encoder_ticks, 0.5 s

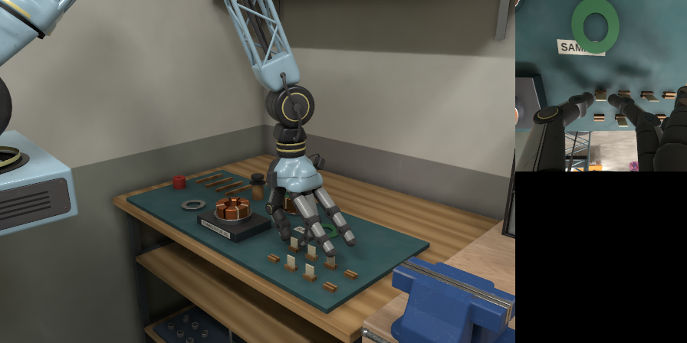R joints 7 40 -11 120 11 20 61, 593 -166 51, 0 -6 -100, 5 -100 6, 25, tips 0 -25 176, 30 125 157, 0 23 179, -30 123 159. Torso joints 588. Camera -25 -826 497, 59 74 -32, 78 -63 -3
2125,2507,1925,3410,2175,2277,2747,25,0,-25,176,30,125,157,0,23,179,-30,123,159,588

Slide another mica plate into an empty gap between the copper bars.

2125,2508,1926,3411,2175,2275,2747,2,0,-20,176,30,124,157,0,17,179,-30,125,156,588
